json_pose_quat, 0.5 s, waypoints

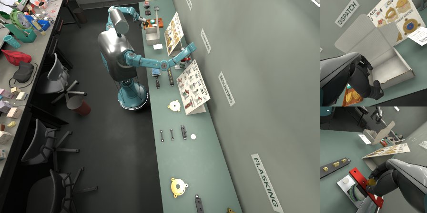R 585 -377 149, 0 0 -100, 24 97 0, 19, tips 15 30 125, 24 63 125, 6 64 125. L 462 238 173, 1 0 -100, -99 17 -1, 24, tips 16 -20 106, 16 -74 107, 6 -43 74. Base. Camera -143 -1184 1168, 20 39 -90, 85 -52 -3
{"right": {"position": [0.585, -0.377, 0.149], "rotation": [0.001, 0.121, 0.993, -0.001], "gripper": 0.019, "thumb": [0.015, 0.030, 0.125], "index": [0.024, 0.063, 0.125], "middle": [0.006, 0.064, 0.125]}, "left": {"position": [0.462, 0.238, 0.173], "rotation": [0.002, -0.645, 0.765, -0.005], "gripper": 0.024, "thumb": [0.016, -0.020, 0.106], "index": [0.016, -0.074, 0.107], "middle": [0.006, -0.043, 0.074]}, "base": [0.000, 0.000, 0.000]}

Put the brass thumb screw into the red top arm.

{"right": {"position": [0.585, -0.377, 0.138], "gripper": 0.004, "thumb": [0.016, 0.046, 0.120], "index": [0.023, 0.057, 0.124], "middle": [0.006, 0.057, 0.122]}, "left": {"index": [0.017, -0.075, 0.107]}}
